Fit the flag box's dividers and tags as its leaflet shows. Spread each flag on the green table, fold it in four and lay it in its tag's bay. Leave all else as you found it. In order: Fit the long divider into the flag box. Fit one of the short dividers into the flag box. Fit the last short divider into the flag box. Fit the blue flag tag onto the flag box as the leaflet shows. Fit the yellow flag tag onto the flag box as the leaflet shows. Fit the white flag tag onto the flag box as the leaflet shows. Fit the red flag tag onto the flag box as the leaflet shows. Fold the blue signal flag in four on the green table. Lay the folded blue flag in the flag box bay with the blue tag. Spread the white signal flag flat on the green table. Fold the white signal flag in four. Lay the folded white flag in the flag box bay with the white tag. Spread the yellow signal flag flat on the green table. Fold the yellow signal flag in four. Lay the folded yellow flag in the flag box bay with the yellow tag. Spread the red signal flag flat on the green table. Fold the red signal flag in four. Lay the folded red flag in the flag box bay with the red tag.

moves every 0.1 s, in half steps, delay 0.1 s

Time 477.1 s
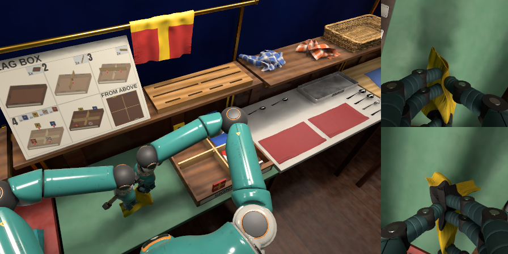C545 R457709376478596518570528435000t500491646i512509647m488507647e538636394 L442710360480596520430472565000t500508645i512489646m488492647e393626314

R509482486509528507500 L494480500508528510500
R508482486509528507500 L494482502509526507500
R505484485508526505500 L494484502508524505500
R506486487508522503500 L494484502508524505500
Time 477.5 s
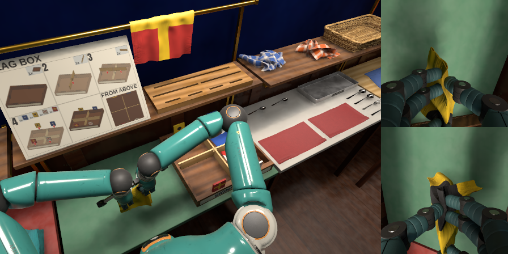C545 R459705373478593529554536424000t500491646i512508646m488507647e536633392 L441705360480593530445464576000t500508645i512489646m488492647e391623311

R505488490506518504500 L496486501507520506500
R503490492505514502500 L498490501506514504500
R503496497503508501500
hold
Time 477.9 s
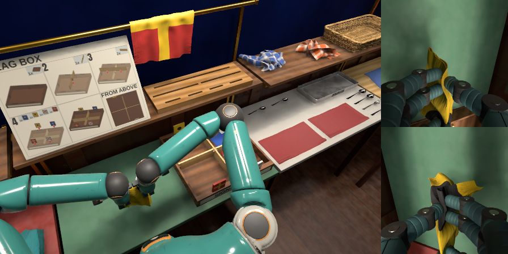C545 R460703372479591535545541421000t500491646i512508646m488507647e533631392 L440703361481591536455459579000t500508645i512489646m488492647e389622309

R500500500
hold
hold
B500498500
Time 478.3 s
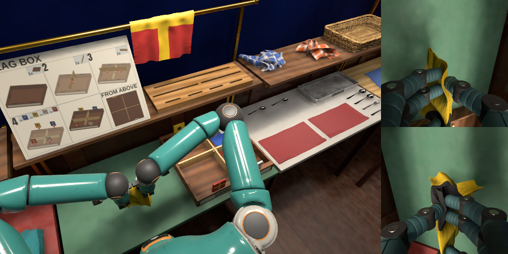C545 R460703372479591535545541420000t500491646i512508646m488507647e533631392 L440703361481591536455459579000t500508645i512489646m488492647e389622309

B500495500
B501491500
B501487500
B501483500
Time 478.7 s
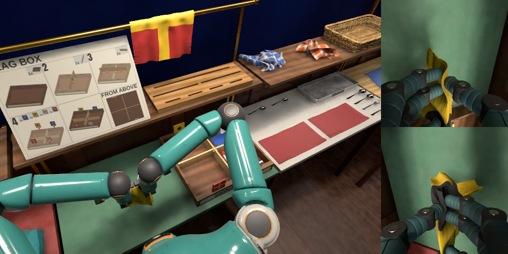C545 R463703374479591535545540420000t500491646i512508646m488507647e536631393 L443703363481591536455459579000t500508645i512489646m488492647e392622310

B501480500
B502477500
B502474500
B502471500
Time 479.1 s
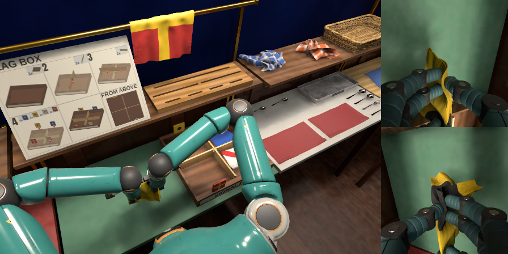C545 R471703379479591535545540420000t500491646i512508646m488507647e544631399 L451703368481591536455459579000t500508645i512489646m488492647e400622316

B502468500
B502466500
B502465500
B502464500
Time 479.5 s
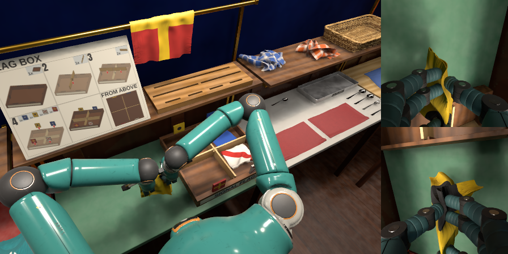C545 R483703387479591535545540420000t500491646i512508646m488507647e556631407 L464703376481591536455459579000t500508645i512489646m488492647e412622324

B503462500
B503461500
B503461500
B502461500
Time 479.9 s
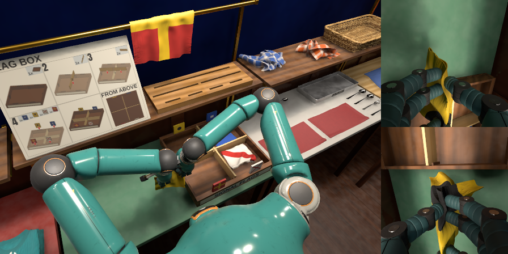C545 R497703396479591534545540420000t500491646i512508646m488507647e570631416 L478703385481591536455459579000t500508645i512489646m488492647e426622333

B502462500
B503462500
B503463500
B502465501
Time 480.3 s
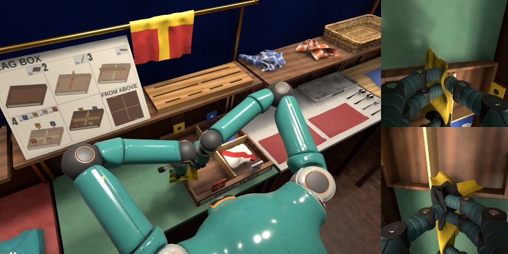C545 R512703406479591534545540420000t500491646i512508646m488507647e584631425 L493703395481591536455459579000t500508645i512489646m488492647e440622342

B502467501
B502469500
B502472500
B502474500
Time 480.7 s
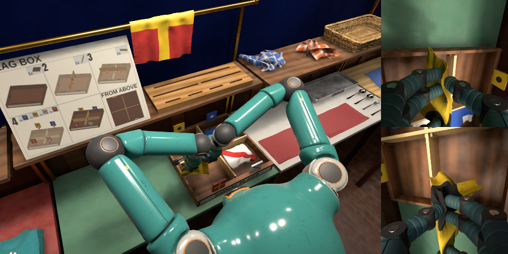C545 R522703412479591534545540420000t500491646i512508646m488507647e595631432 L503703401481591536455459579000t500508645i512489646m488492647e451622349

B502477500
B501480500
B501484500
B501488500
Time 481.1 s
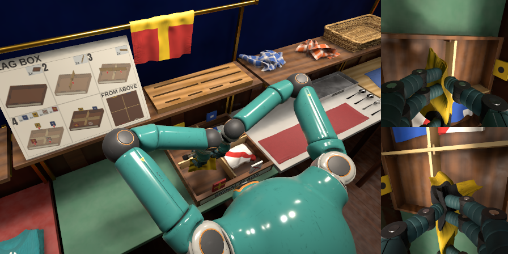C545 R530703417479591534545540420000t500491646i512508646m488507647e602631437 L510703406481591536455459579000t500508645i512489646m488492647e459622354

B500491500
hold
B500498500
hold
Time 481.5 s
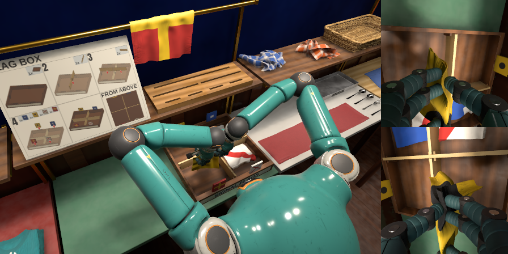C545 R532703419479591534545540421000t500491646i512508646m488507647e605631438 L512703408481591536455459579000t500508645i512489646m488492647e461622355

hold
hold
hold
hold
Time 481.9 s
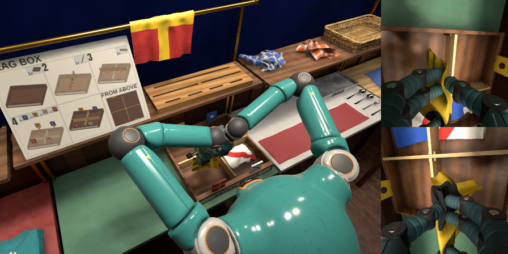C545 R532703419479591534545540420000t500491646i512508646m488507647e605631439 L512703408481591536455459579000t500508645i512489646m488492647e461622355

Le496510501
Le484534504
Le477556507
Le475568508
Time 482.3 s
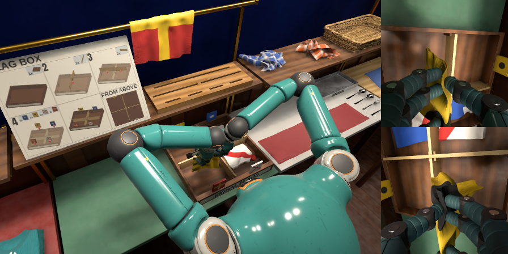C545 R532703419479591534545540420000t500491646i512508646m488507647e605631439 L512703408481591536455460579000t500508645i512489646m488492647e458629356

Le479568506
Le483570506
L500502500e488570507
Le492572507
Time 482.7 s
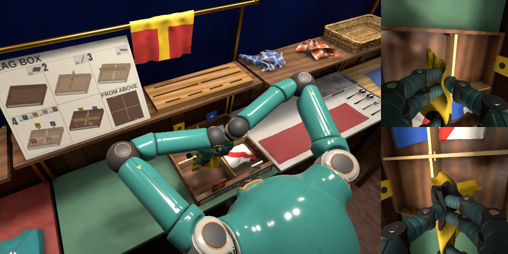C545 R532703419479591534545541421000t500491646i512508646m488507647e605631438 L512703408481591536455460580000t500508645i512489646m488492647e454644358

L498500501e496566506
Le500540504
hold
hold
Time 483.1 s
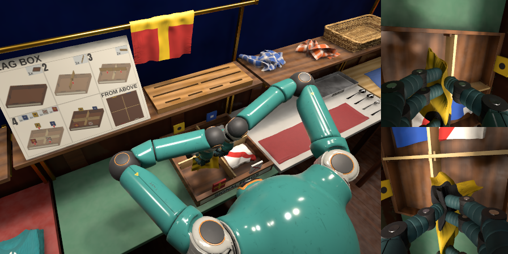C545 R532703419479591534545540420000t500491646i512508646m488507647e605631439 L512703408481591536455460580000t500508645i512489646m488492647e454653358

hold
Re502516506
Re502540512
Re501556514
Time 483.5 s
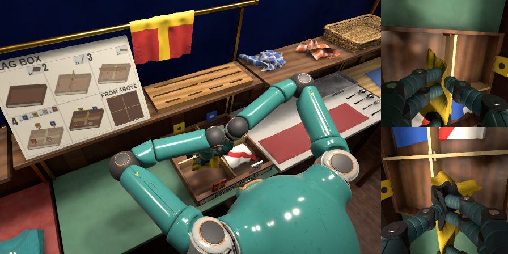C545 R532703419479591534545540420000t500491646i512508646m488507647e605635440 L512703408481591536455459580000t500508645i512489646m488492647e454653358

Re501562514
Re498564511
Re497564510
Re498550505
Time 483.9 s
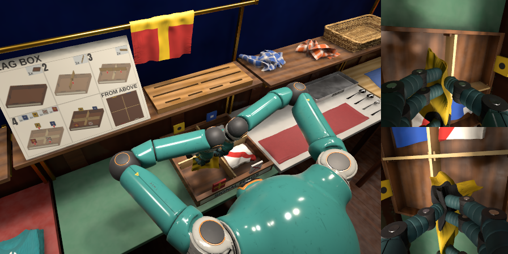C545 R531703419479591534545540420000t500491646i512508646m488507647e605648442 L512703408481591536455459580000t500508645i512489646m488492647e454653358

hold
R500500500
hold
hold
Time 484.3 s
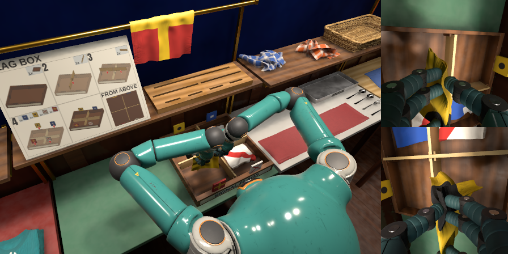C545 R531703419479591534545540420000t500491646i512508646m488507647e605651443 L512703408481591536455459580000t500508645i512489646m488492647e454653358

hold
hold
hold
hold
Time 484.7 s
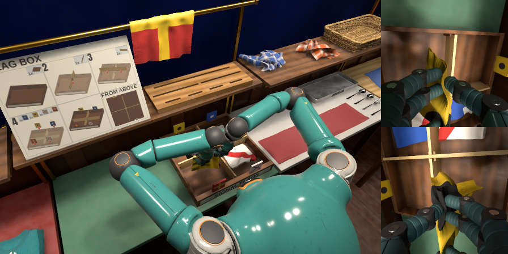C545 R532703419479591534545540420000t500491646i512508646m488507647e605651443 L512703408481591536455459580000t500508645i512489646m488492647e454653358

hold
R501510502497500499500 L500510500497498499500
R501522502494500496500 L500522500495498498500
R501534502492500495500 L501534502492500497500
R501538502492500495500 L501538502492502495500
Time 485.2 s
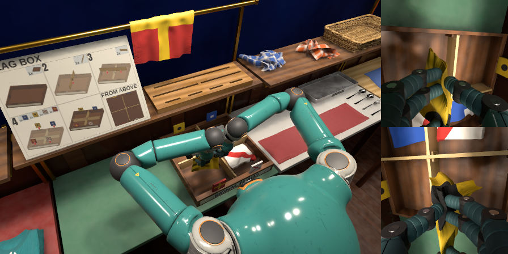C545 R532706419480593532546537419000t500491646i512508646m488507647e605653443 L512706408482592534454462580000t500508645i512489646m488492647e454655359

R503542503492500495500 L501542502491500493500
R503544503490500495500 L501544502489500494500
R501544504490500495500t500509496 L500544504489500494500
R498540507492500495500 L498540507492500495500
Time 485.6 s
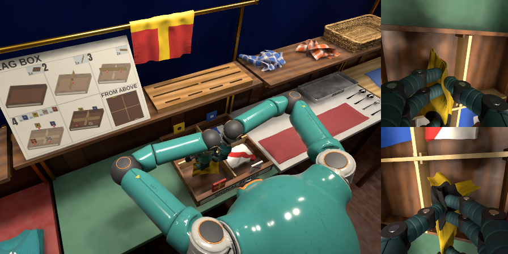C545 R532716419484596525547530417000t500491646i512508646m488507647e606659443 L513716408486596526453470583000t500508645i512489646m488492647e454661358

R493532516 L493532516
R488524524501500502500 L488524524503500501500
R482518531506500504500 L482518531506500504500
R480514536508500505500 L479514534508502505500
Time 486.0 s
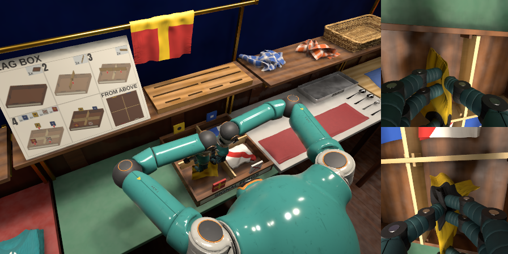C545 R530722423485596523547528416000t500491646i512508646m488507647e606662443 L511722412487596525452472583000t500508645i512489646m488492647e454664359

R480510536510500505500 L478510537510500505500
R480510538510500505500 L478510537510500505500
R478512538508500505500 L478510538508500505500
R478512538508500505500 L478512538508500505500
